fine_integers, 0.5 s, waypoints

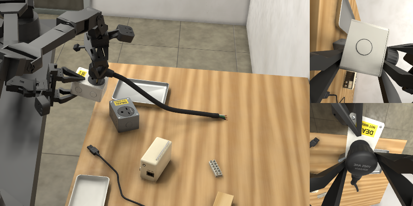R 352 -21 188, 5 21 -98, -19 96 20, 54. L 296 -15 122, 98 16 -16, 18 -14 97, 55. Camera 379 -1346 1035, 9 80 -59, 100 -9 4
35236,-2079,18791,-2772,30405,3170,5408,29591,-1516,12171,13861,13662,13498,5482

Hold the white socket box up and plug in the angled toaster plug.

34940,-2011,17574,-2793,30413,3201,4408,29398,-1527,11776,13948,13643,13525,4468
